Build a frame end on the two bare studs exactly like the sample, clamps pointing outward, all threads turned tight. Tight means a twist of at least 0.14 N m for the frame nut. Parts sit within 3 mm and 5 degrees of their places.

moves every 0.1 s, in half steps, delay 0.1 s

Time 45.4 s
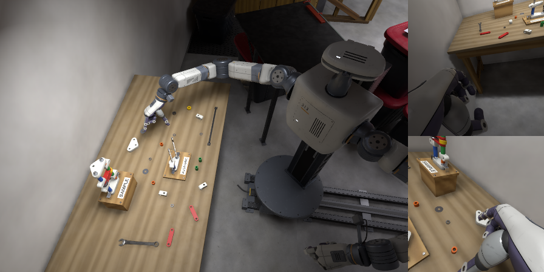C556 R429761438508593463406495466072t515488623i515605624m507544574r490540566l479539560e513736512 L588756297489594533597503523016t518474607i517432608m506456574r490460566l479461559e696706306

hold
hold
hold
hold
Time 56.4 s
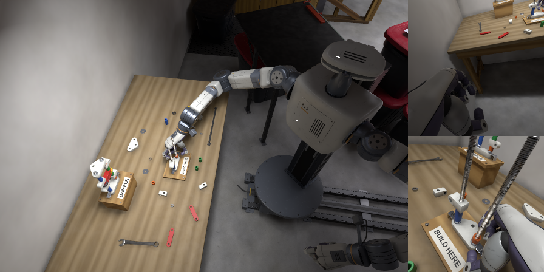C556 R454782407508593463406495465030t516516608i516578608m507543569r490540560l478539555e516751504 L588756297489594533597503523016t518474607i517432608m506456574r490460566l479461559e696706306

Rr500500502l501500502
Rr500500502
Rm500500501r500500502
Rr500500502l500500502
Rr500500502
R500496502r500500502l500500502
R498488506
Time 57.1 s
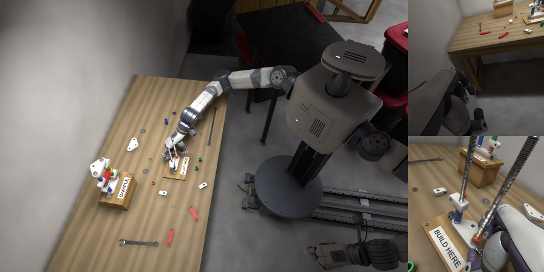C556 R454782407508593463406495465029t516516607i516578608m506543574r490540565l478539559e516751504 L588756297489594533597503523016t518474607i517432608m506456574r490460566l479461559e696706306

R488476514
R474466522502502500500e488474508
R452458523504506502500
R430454515508510504500
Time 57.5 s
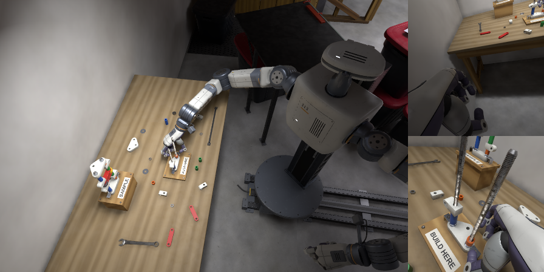C556 R451778409508593464406495466029t516516607i516578608m506543574r490540566l479539559e515748505 L588756297489594533597503523016t518474607i517432608m506456574r490460566l479461559e696706306

R416454497512514504500
R412454480514518504500
R421452459516522504500
R441446441516528504500
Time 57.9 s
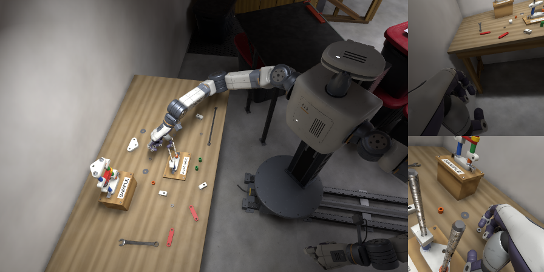C556 R436769410503595470404495474029t516516607i516578608m506543574r490540566l479539559e507745495 L588756298489594533597503523016t518474607i517432608m506456574r490460566l479461559e696706306

R465444423516532504500
R488452412516534504500
R510470406518534502500
R528490404518534502500
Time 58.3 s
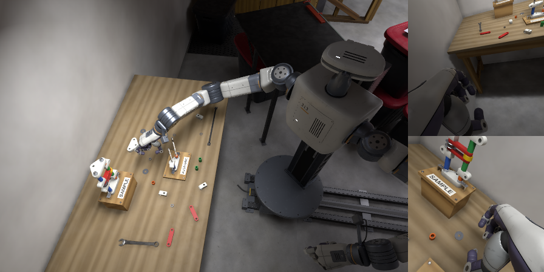C556 R427758394496598482400495496029t516516607i516578608m506543574r490540566l479539559e499740465 L588756297489594533597503523016t518474607i517432608m506456574r490460566l479461559e696706306

R538518409518530500500
R545544419516524500500e512500408
R543562431514518498500e517506422
R537570443512514498500e521512436
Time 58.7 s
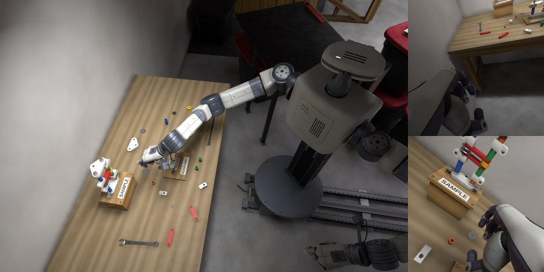C556 R434761379494600493401495514029t516516607i516578608m506543574r490540566l479539559e500738449 L588756297489594533597503523016t518474607i517432608m506456574r490460566l479461559e696706306

R527568458510510498500
R519560470
R510546480504502500500
R504528488
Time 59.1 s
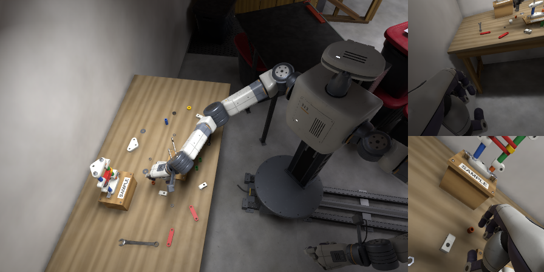C556 R440775369495600501402495521029t516516607i516578608m506543574r490540566l479539559e504742438 L588756297489594533597503523016t518474607i517432608m506456574r490460566l479461559e696706306

R500514494
hold
hold
hold
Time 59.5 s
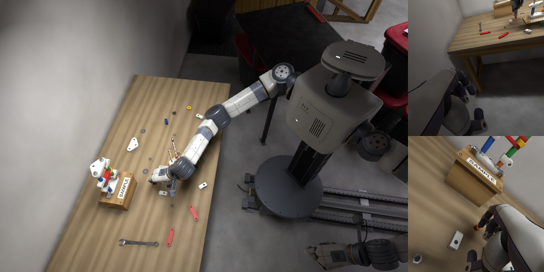C556 R440778368495600501402494521029t516516607i516578608m506543574r490540566l479539559e505742437 L588756297489594533597503523016t518474607i517432608m506456574r490460566l479461559e696706306

R498508494
R498520486
R496536480
R496546478
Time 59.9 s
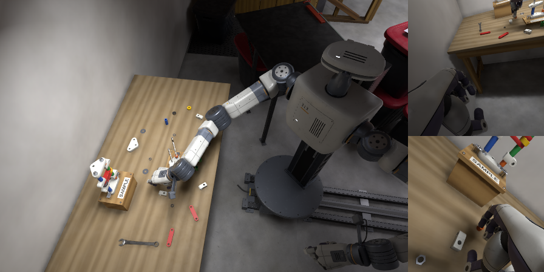C556 R440782366495600501402495521029t516516607i516578608m506543574r490540566l479539559e506743434 L588756297489594533597503523016t518474607i517432608m506456574r490460566l479461559e696706306

R496550482
R498544488
R500530496
R500516500
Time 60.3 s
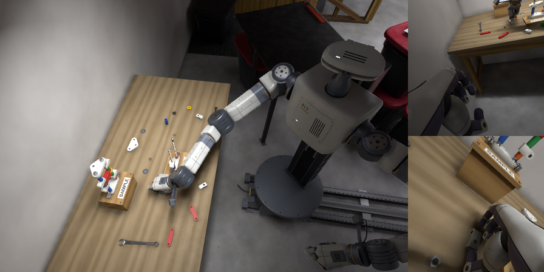C556 R439790363495600502402495521029t516516607i516578608m506543574r490540566l479539559e508744430 L588756297489594533597503523016t518474607i517432608m506456574r490460566l479461559e696706306

hold
hold
hold
Rt500503499i500496500
R500500500
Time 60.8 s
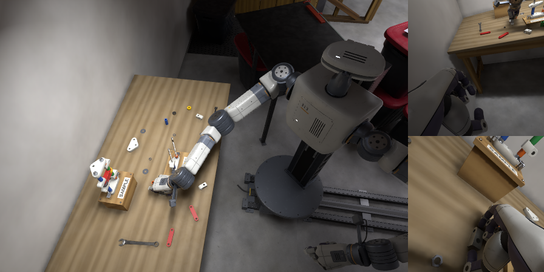C556 R439791363495600501402494521029t516516607i516578608m506543574r490540566l479539559e509745430 L588756297489594533597503523016t518474607i517432608m506456574r490460566l479461559e696706306

Rt501506500i501495500
Ri501495500
Rt501503500i501495500
Rt500498499i500499499
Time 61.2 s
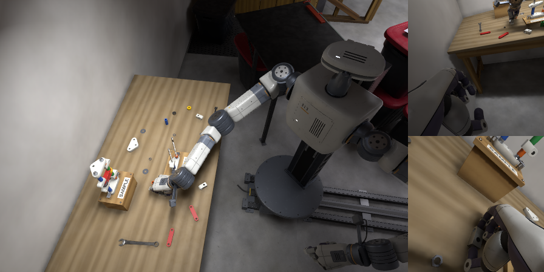C556 R439791363495600501402494521021t517521607i517572608m506543574r490540566l479539559e509745430 L588756297489594533597503523016t518474607i517432608m506456574r490460566l479461559e696706306

Rt500501499i500497498m500500499r500500499l500500499
Rt500505498i501494497m500500497r500500497l501500497
R500494500t500507499
R500486500t500507498i501492498m500500497r500500497
R496470506t501508498m500500497r500500497l501501497
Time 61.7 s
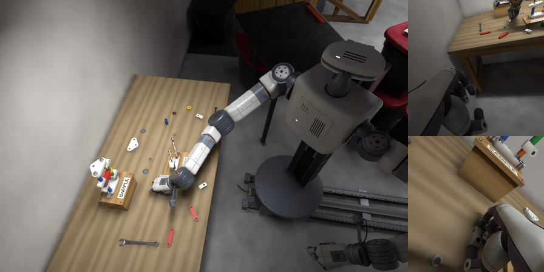C556 R439790363495600501402494521021t516521606i517571607m506543571r490540563l479539557e509744430 L588756297489594533597503523016t518474607i517432608m506456574r490460566l479461559e696706306

R492452514500502500500m500500497
R480434528498504500500m500500497r500500497
R469424543500508500500m500500497r500500497l500500498e472466526
R455420557500512500500
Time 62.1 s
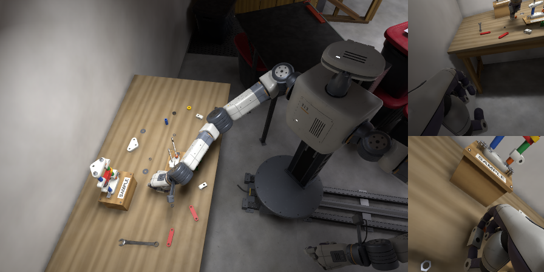C556 R437780367495600501403495523020t517521607i517570607m506544568r490540560l479540554e505740434 L588756297489594533597503523016t518474607i517432608m506456574r490460566l479461559e696706306

R453424565500512498500m500500497r500501497l500500498
R455434575500512498500
R459446585500510500500
R466458593500508500500m500501498r499501499l500501499
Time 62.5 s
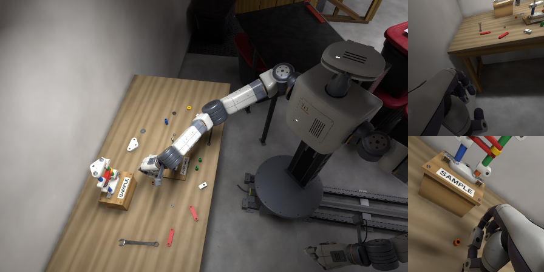C556 R428766381495600501405495531020t517522607i517570607m506544565r491541557l479540552e500734442 L588756297489594533597503523016t518474607i517432608m506456574r490460566l479461559e696706306

R472470602500506500500
R482486606502506500500
R490500608502508500500t500508497r500502499l500501500e496512592
R496510608500510500500e500512594
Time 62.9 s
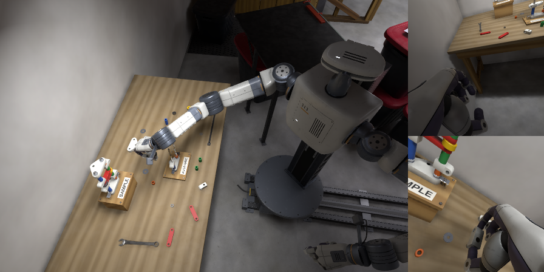C556 R423761398495600502406495534021t517522607i517570607m506545563r490542556l479541551e498735453 L588756297489594533597503523016t518474607i517432608m506456574r490460566l479461559e696706306

R500522608500512500500
R506538604500516500500
R510550598500520500500
R514560590500522498500
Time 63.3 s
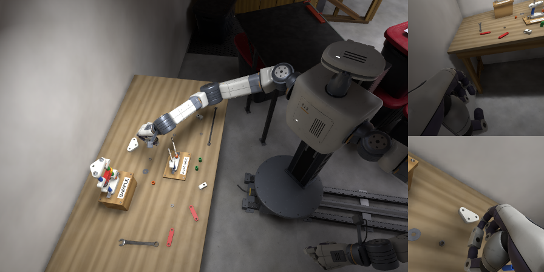C556 R423766423495600502410494544021t517522607i517571607m506545563r490543556l478542551e500740475 L588756297489594533597503523016t518474607i517432608m506456574r490460566l479461559e696706306

R515568584500524498500
R515572574500526500500
R513574560502524500500
R509566540500516500500
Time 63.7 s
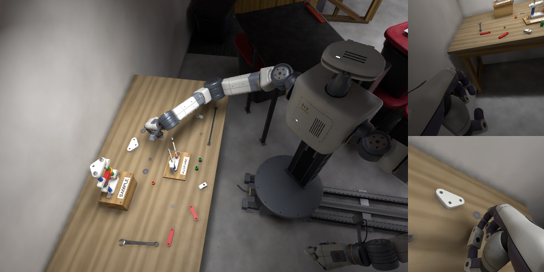C556 R426779439495600503419495558021t517522607i517571607m506545563r490543556l478542551e504746485 L588756298489594533597503523016t518474607i517432608m506456574r490460566l479461559e696706306

R506558524500510500500
R502542512
R500524504
R500512500
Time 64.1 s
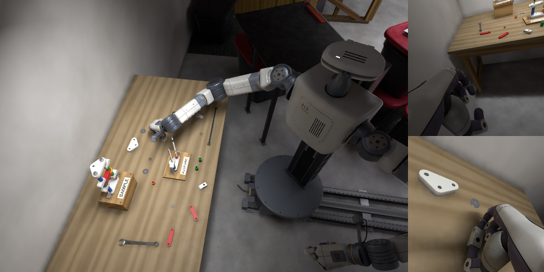C556 R427790443496600503423495563021t517522607i517571607m506545563r490543556l478542551e506749486 L588756297489594533597503523016t518474607i517432608m506456574r490460566l479461559e696706306

hold
hold
hold
Rt500504498i501496499
Rt501500500i500499500
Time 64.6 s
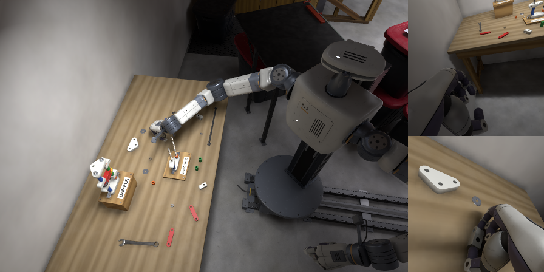C556 R427791443496600503423495563021t517522607i517571607m506545563r490543556l478542551e506749486 L588756297489594533597503523016t518474607i517432608m506456574r490460566l479461559e696706306

Rt500498500i500502500
Rt498495500i499504500
Rt497494500i499506499m500499503r500499502l500499501
Rt499495500i499505500m500500506r500496504l500500503
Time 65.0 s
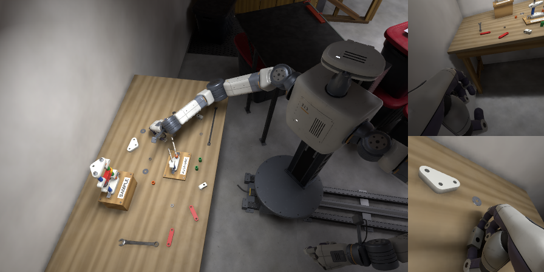C556 R427791443496600503423495563026t516518607i516574608m506545563r490543556l478542551e506749486 L588756297489594533597503523016t518474607i517432608m506456574r490460566l479461559e696706306

Rt501498500m500500506r500499505l500499503
Rt501500500m500500506r500499503l501498506
Rm500500505r500501504
Rm500499504l500500503
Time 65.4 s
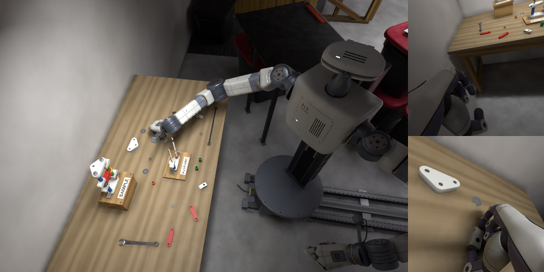C556 R427791443496600503423495563030t516516607i516578608m506544569r490541560l478540555e506749486 L588756297489594533597503523016t518474607i517432608m506456574r490460566l479461559e696706306

Rm500500503r500500503l500500502
hold
R500496500r500500502
R500486500r500500502
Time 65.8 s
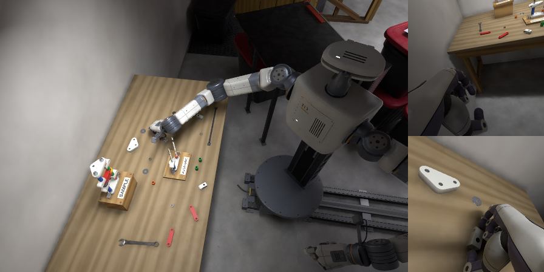C556 R427791443496600503423495563030t516516607i516578608m506544574r490541564l478539559e506749486 L588756297489594533597503523016t518474607i517432608m506456574r490460566l479461559e696706306

R500474500500496500500r500499501e494484510
R498466502498488500500r500499501
R498466504496478502500
R496474504494468504500
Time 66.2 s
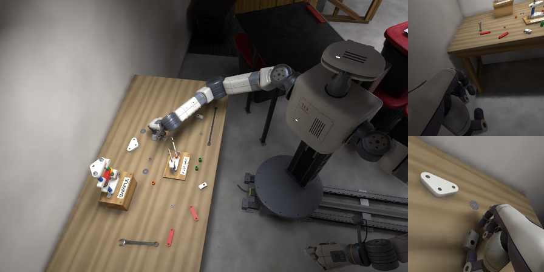C556 R427785443495600502418495557030t516516607i516578608m506544574r490540566l478539559e506746490 L588756297489594533597503523016t518474607i517432608m506456574r490460566l479461559e696706306

R496486504494464504500
R496492504492462504500
R496494504492462502500
R496494504492462502500
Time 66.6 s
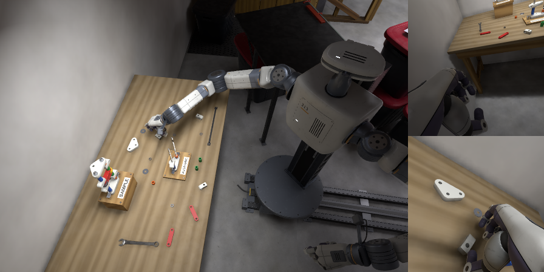C556 R426783444493600496407495538030t516516607i516578608m506544574r490540566l478539559e508744497 L588756297489594533597503523016t518474607i517432608m506456574r490460566l479461559e696706306

R496494502492464502500
R496494504492464502500
R496496504492462502500
R496496504492462500500
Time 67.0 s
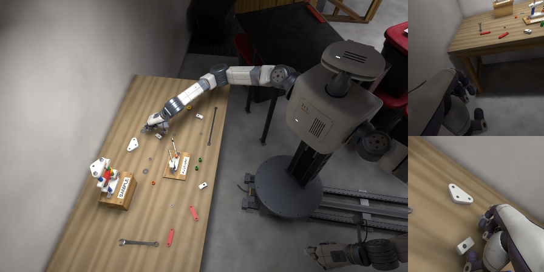C556 R425781444494599489401495509030t516516607i516578608m506544574r490540566l478539559e512740507 L588756297489594533597503523016t518474607i517432608m506456574r490460566l479461559e696706306

R496496504490464500500
R494496504490464500500
R494496502492464498500
R494494502492462498500
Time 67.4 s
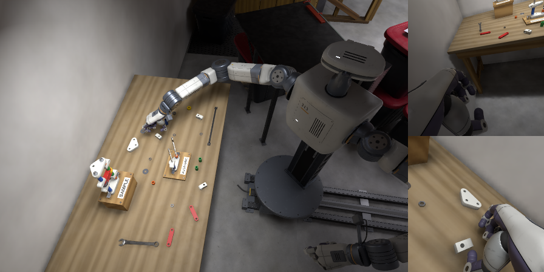C556 R424781445497598482401495487030t516516607i516578608m506544574r490540566l478539559e513738511 L588756297489594533597503523016t518474607i517432608m506456574r490460566l479461559e696706306

R496496502492462498500
R496496504492462498500
R496496502492464498500
R496496502492464498500
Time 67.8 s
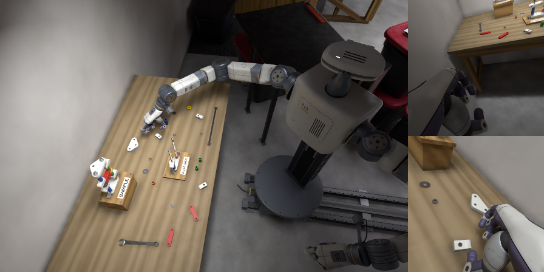C556 R423779445505597477409495459030t516516607i516578608m506544574r490540566l478539559e513737511 L588756297489594533597503523016t518474607i517432608m506456574r490460566l479461559e696706306

R496496502494462496500
R496496502494462496500
R494496502494462496500
R496498502494464496500
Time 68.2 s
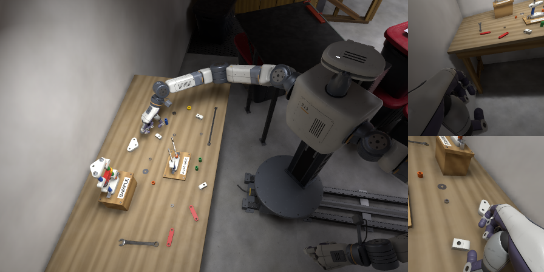C556 R423779445513596474420495440030t516516607i516578608m506544574r490540566l478539559e510738506 L588756297489594533597503523016t518474607i517432608m506456574r490460566l479461559e696706306

R496496502496468496500
R498496502498476496500
R498498500498482498500
R500500500498488498500
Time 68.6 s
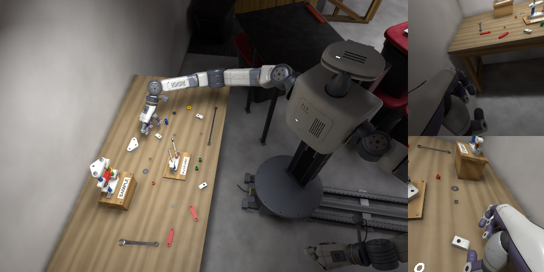C556 R423778445521595475435495425030t516516607i516578608m506544574r490540566l478539559e505738497 L588756297489594533597503523016t518474607i517432608m506456574r490460566l479461559e696706306

hold
hold
hold
R504508496t501505499i501495500
R508520492
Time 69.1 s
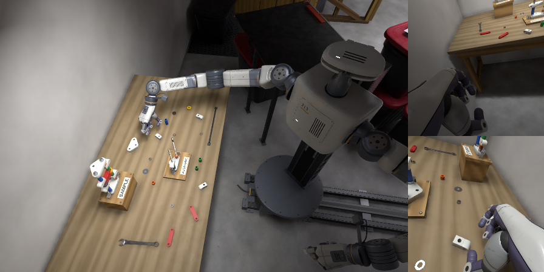C556 R423778446522594475436495423030t516516607i516578608m506544574r490540566l478539559e505738496 L588756297489594533597503523016t518474607i517432608m506456574r490460566l479461559e696706306

R514536488i501495500
R516548488t500503500i500495500
R512550490e510516504
R508542494t500502500
